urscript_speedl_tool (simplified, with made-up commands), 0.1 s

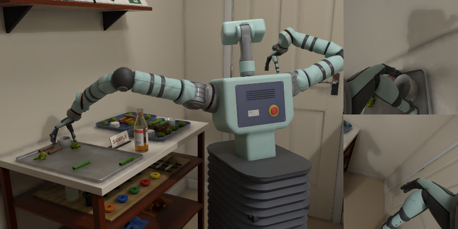R 535 231 1829, 0 100 0, -35 0 94, 81, tips 13 -10 103, 18 89 104, 3 90 105. L -491 478 1443, 0 100 0, 98 0 17, 78, tips 12 6 104, 20 -85 106, 5 -84 106. Base. Camera 508, -1 25 97, 100 2 0

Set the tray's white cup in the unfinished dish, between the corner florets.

right: speedl(in_tool([0.000, 0.000, 0.000, 0.00, 0.00, 0.00]), a=5)
right: rq_move(0)
right: set_thumb([0.000, 0.000, 0.000])
right: set_index([0.000, 0.000, 0.000])
right: set_middle([0.000, 0.000, 0.000])
left: speedl(in_tool([0.000, 0.000, 0.000, 0.00, 0.00, 0.00]), a=5)
left: rq_move(63)
left: set_thumb([0.000, -0.049, 0.001])
left: set_index([0.000, 0.047, 0.000])
left: set_middle([0.000, 0.047, 0.000])
set_base([0.000, 0.000, 0.00])
